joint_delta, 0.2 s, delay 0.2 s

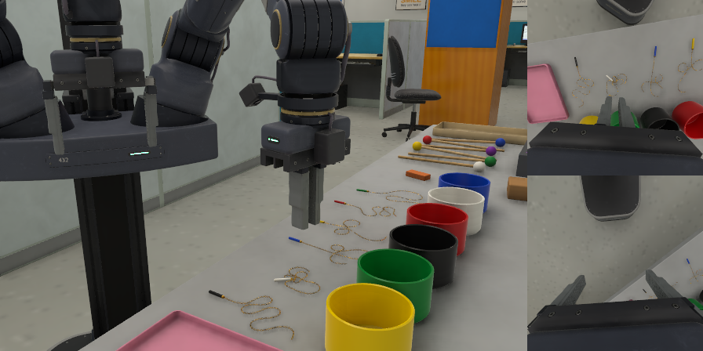R joints -37 42 -9 94 -14 55 38, 446 -3 174, 0 0 -100, 0 100 0, 110. L joints -3 57 -8 63 -16 61 31, 615 220 94, 0 0 -100, -41 91 0, 12. Torso joints 542. Camera 1129 -16 320, -90 32 -29, 33 94 -1

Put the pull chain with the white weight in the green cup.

L499568497449508481527500
